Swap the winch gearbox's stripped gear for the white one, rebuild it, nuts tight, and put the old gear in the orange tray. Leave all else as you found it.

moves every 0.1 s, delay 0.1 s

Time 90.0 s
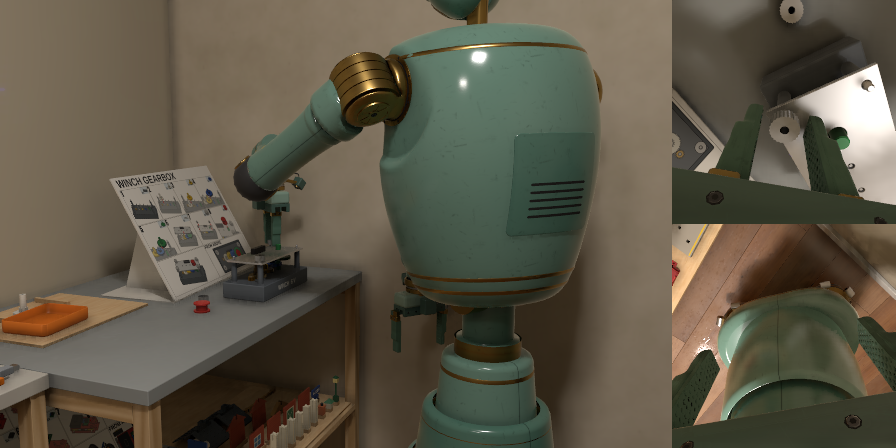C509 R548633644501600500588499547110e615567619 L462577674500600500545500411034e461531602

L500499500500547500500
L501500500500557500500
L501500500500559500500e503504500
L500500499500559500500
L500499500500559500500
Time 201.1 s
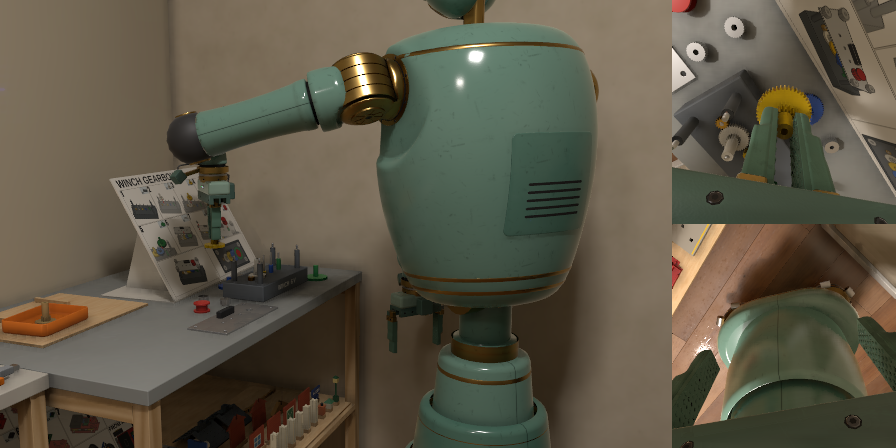C509 R546633643501600500588499548110e613567619 L432566643500600501461499592012e436509570

L543508507500502499500
L546514508
L541514507500501500500
L533513505
L522509503
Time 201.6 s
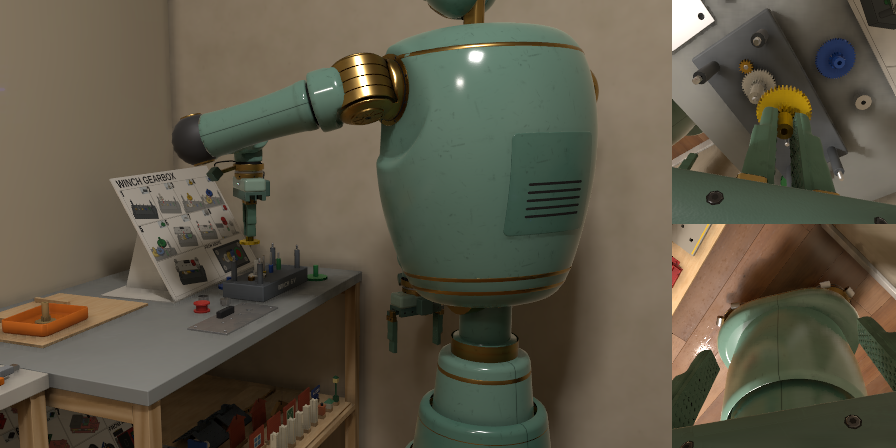C509 R546633643501600500588499548110e613567619 L453568646500600500463500593012e437511575

L510504501500501499500
hold
hold
hold
hold
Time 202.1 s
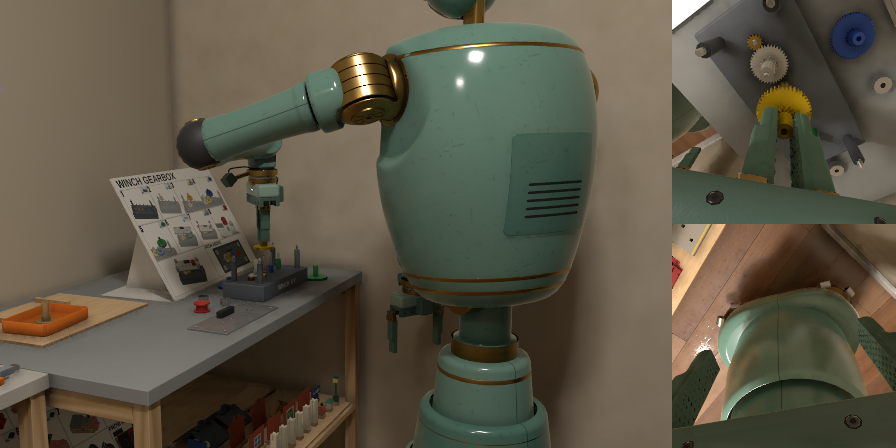C509 R546633643501600500588499548110e613567619 L459570647500600500464500593012e438513577

L500505500
L500511500
L501511500
L501507500
L501505500
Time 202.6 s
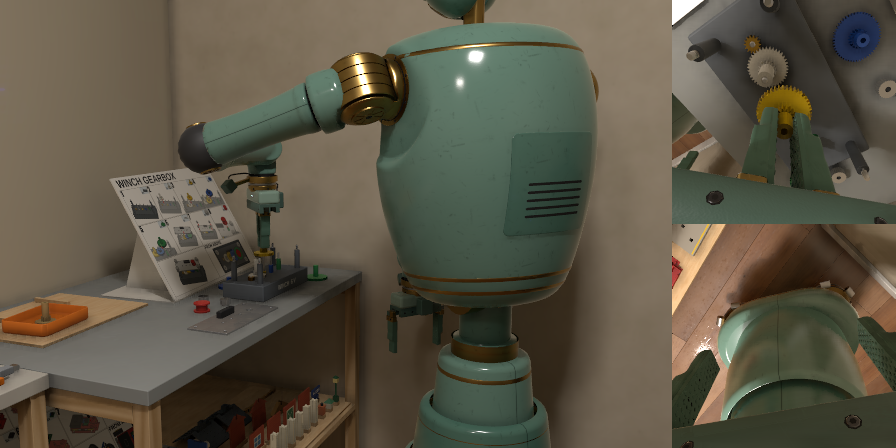C509 R546633643501600500588499548110e613567619 L459575647500600500464500593012e439515577

L501505500
L500503500
hold
hold
L501506499
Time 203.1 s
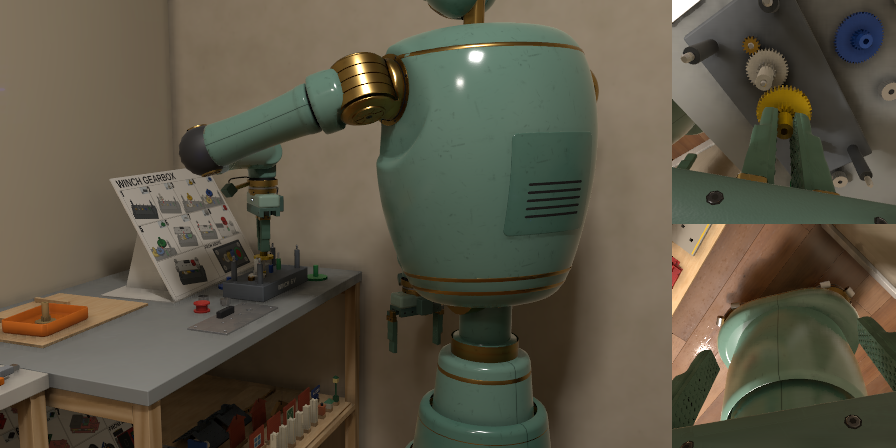C509 R546633643501600500588499548110e613567619 L459576647500600500464500593012e439516577

L501512500
L500514500
L500513500
L501511500
L500507500
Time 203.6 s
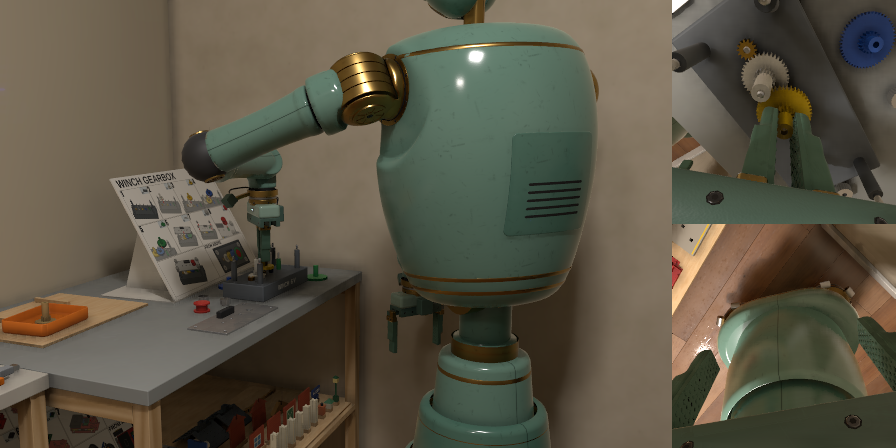C509 R546633643501600500588499548110e613567619 L459583647500600500464500593012e441519577

L500503500
hold
hold
L500501499500500500516
hold
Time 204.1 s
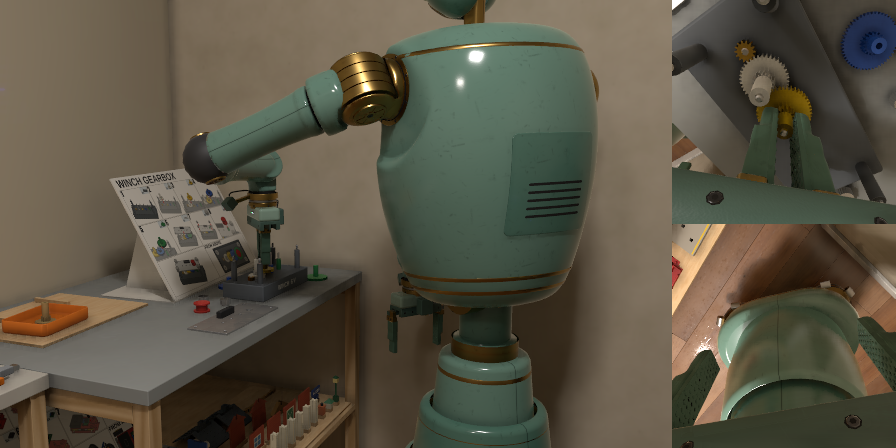C509 R546633643501600500588499548110e613567619 L459584647500600500464500593013e441520577

hold
hold
L501497500
L501486500
L499474501
L492464503500499500500
